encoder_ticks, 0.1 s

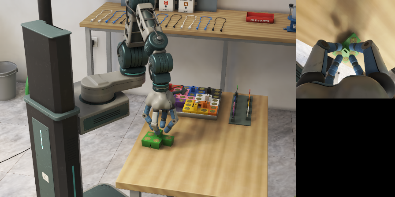R joints 14 99 13 120 0 47 41, 93 -343 866, 0 0 -100, -90 -44 0, 34, tips 0 -26 158, 26 0 158, 0 27 158, -26 0 158. Torso joints 538. Base. Camera -1010 -1463 1740, 61 66 -43, 73 -68 1
2211,3171,2194,3417,2047,2579,2515,34,0,-26,158,26,0,158,0,27,158,-26,0,158,538,0,0,2048

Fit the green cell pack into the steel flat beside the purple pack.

2211,3171,2215,3426,2047,2548,2515,34,0,-26,158,26,0,158,0,27,158,-26,0,158,538,0,0,2048
